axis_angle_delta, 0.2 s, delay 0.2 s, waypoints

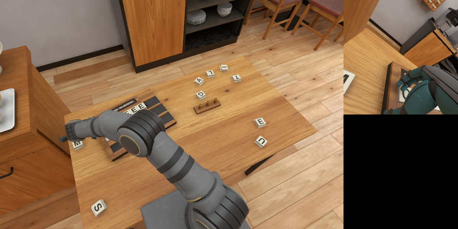R 559 271 52, -3 1 -100, 95 -32 -3, 46, tips 13 10 105, 20 69 106, 6 69 106. Base. Camera 62 129 794, 50 -23 -84, -42 -91 0

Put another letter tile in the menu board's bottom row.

position: 0.0 5.3 0.0; rotation: -0.02 -0.07 1.00 13.0; gripper: 4.6; index: 0.0 0.0 0.0; middle: 0.0 0.0 0.0
base: 0.0 0.0 0.0
